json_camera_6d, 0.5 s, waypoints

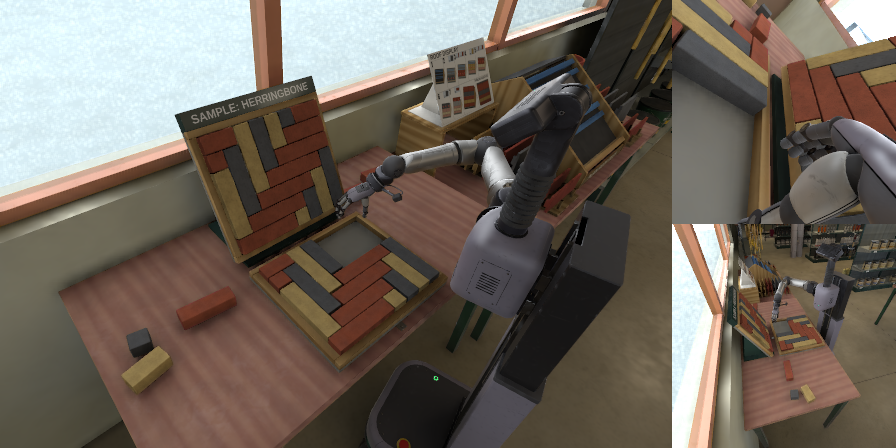R 51 -29 1281, -19 76 62, -95 1 -31, 74, tips 12 -4 105, 17 82 105, 3 83 105, -10 83 102. Base. Camera 1720, 6 -75 -66
{"arm": {"position": [0.051, -0.029, 1.281], "rotation": [0.239, 0.653, -0.718, -0.952, 0.012, -0.306], "gripper": 0.074, "thumb": [0.012, -0.004, 0.105], "index": [0.017, 0.082, 0.105], "middle": [0.003, 0.083, 0.105], "ring": [-0.010, 0.083, 0.102]}, "base": [0.000, 0.000, 0.000]}

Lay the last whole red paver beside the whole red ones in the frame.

{"arm": {"position": [0.139, -0.147, 1.422], "rotation": [-0.387, 0.596, -0.703, -0.920, -0.300, 0.252], "gripper": 0.074, "thumb": [0.013, -0.004, 0.105], "index": [0.017, 0.081, 0.105], "middle": [0.004, 0.082, 0.105], "ring": [-0.010, 0.083, 0.102]}, "base": [0.000, 0.000, 0.000]}
